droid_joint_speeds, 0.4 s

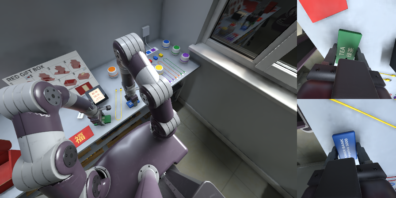R joints 0 28 20 121 0 11 -89, 365 -192 12, 0 0 -100, 100 -3 0, 58. L joints -22 34 14 114 1 17 84, 381 60 13, 0 0 -100, 89 -46 0, 55. Torso joints 632. Base. Camera -5 -43 711, 39 -32 -86, -63 -78 0

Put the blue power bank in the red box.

[0.00, -0.05, -0.02, 0.02, 0.00, 0.05, 0.00, 0.43, 0.00, -0.05, -0.02, 0.02, 0.00, 0.04, 0.00, 0.47, 0.001, 0.000, 0.000, 0.000]
